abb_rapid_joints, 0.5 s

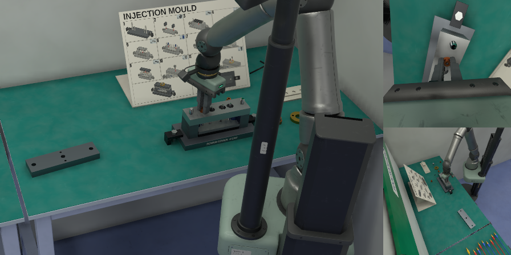R joints -20 21 30 118 -15 44 -83, 345 306 104, 0 0 -100, 62 78 0, 12. Torso joints 469. Base. Camera -1151 245 1173, 79 5 -61, 11 -99 7
MoveAbsJ [-20.0,21.4,29.5,118.2,-15.0,44.0,-82.7], vmax, fine, tool0;
g_MoveTo 12.0;
Set_torso [469.1];
Set_base [0.0,0.0,0.0];

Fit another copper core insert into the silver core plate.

MoveAbsJ [-19.4,20.2,30.0,117.9,-14.1,45.2,-83.2], vmax, fine, tool0;
g_MoveTo 27.0;
